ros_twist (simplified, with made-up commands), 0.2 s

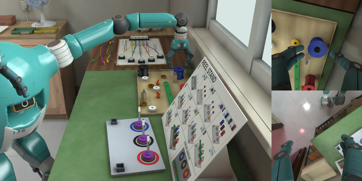R 379 -223 280, 0 0 -100, 0 100 0, 126, tips 0 -75 146, 12 74 147, -12 74 147. L 458 706 72, 0 0 -100, 75 66 0, 66, tips 0 42 141, 12 -41 143, -12 -41 143. Base. Camera 1009 -551 628, -49 74 -46, 84 54 -2

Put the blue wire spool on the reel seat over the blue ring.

right_twist: {linear: {x: 0.000, y: 0.000, z: 0.000}, angular: {x: 0.00, y: 0.00, z: 0.00}}
right_gripper: {position: 0.126}
right_thumb: {thumb_x: 0.000, thumb_y: 0.000, thumb_z: 0.000}
right_index: {index_x: 0.000, index_y: 0.000, index_z: 0.000}
right_middle: {middle_x: 0.000, middle_y: 0.000, middle_z: 0.000}
left_twist: {linear: {x: 0.003, y: 0.000, z: -0.091}, angular: {x: 0.00, y: 0.00, z: 0.00}}
left_gripper: {position: 0.066}
left_thumb: {thumb_x: 0.000, thumb_y: 0.000, thumb_z: 0.000}
left_index: {index_x: 0.000, index_y: 0.000, index_z: 0.000}
left_middle: {middle_x: 0.000, middle_y: 0.000, middle_z: 0.000}
cmd_vel: {linear: {x: 0.000, y: 0.000}, angular: {z: 0.00}}
